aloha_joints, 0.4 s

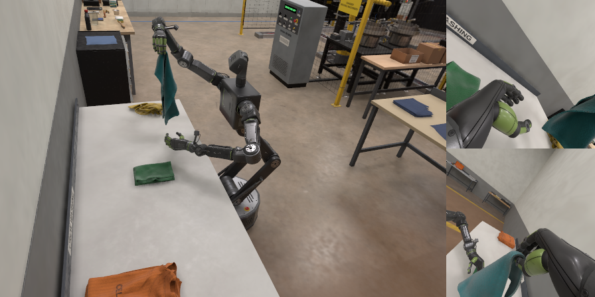R joints 118 18 -40 39 114 -96 -31, 489 -87 1420, 7 50 -86, 13 85 51, 0, tips 16 43 122, 21 58 125, 4 58 125, -12 54 122, -28 56 109. L joints 54 70 -74 113 48 10 112, 494 146 1009, 10 -99 -5, -99 -10 1, 45, tips 15 -17 124, 21 -77 125, 4 -77 125, -13 -78 122, -28 -79 110. Torso joints 384. Base. Camera 802 1637 2001, -32 -75 -58, -94 34 8
[0.940, 1.217, -1.288, 1.967, 0.839, 0.179, 1.950, 0.47, 0.015, -0.017, 0.124, 0.021, -0.077, 0.125, 0.004, -0.077, 0.125, -0.013, -0.078, 0.122, -0.028, -0.079, 0.110, 2.058, 0.318, -0.698, 0.684, 1.986, -1.683, -0.533, 0.00, 0.016, 0.043, 0.122, 0.021, 0.058, 0.125, 0.004, 0.058, 0.125, -0.012, 0.054, 0.122, -0.028, 0.056, 0.109, 0.384, 0.000, 0.000, 0.000]

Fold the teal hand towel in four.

[0.931, 1.189, -1.302, 1.941, 0.827, 0.211, 1.945, 0.47, 0.015, -0.017, 0.124, 0.021, -0.076, 0.125, 0.004, -0.077, 0.125, -0.013, -0.078, 0.122, -0.028, -0.080, 0.110, 2.098, 0.264, -0.687, 0.542, 2.004, -1.752, -0.624, 0.00, 0.017, 0.053, 0.118, 0.021, 0.050, 0.122, 0.004, 0.056, 0.123, -0.012, 0.054, 0.122, -0.028, 0.056, 0.109, 0.384, 0.000, 0.000, 0.000]
